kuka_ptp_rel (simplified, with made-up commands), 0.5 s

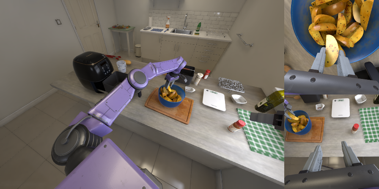R joints 106 63 109 125 58 99 12, 481 -167 370, 60 24 -76, 37 -93 0, 50. L joints 101 11 52 33 88 96 -124, 698 244 145, 6 14 -99, -93 36 -1, 31. Torso joints 827. Base. Head 38 46. Camera 114 50 644, 54 43 -72, 62 -78 0

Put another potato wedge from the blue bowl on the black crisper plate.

R: PTP_REL {A1 0.05, A2 -0.20, A3 -0.05, A4 -0.08, A5 -0.09, A6 0.08, A7 0.06}
L: PTP_REL {A1 10.09, A2 6.59, A3 1.08, A4 13.75, A5 -1.13, A6 0.61, A7 14.90}
L: GRIP(28.2)
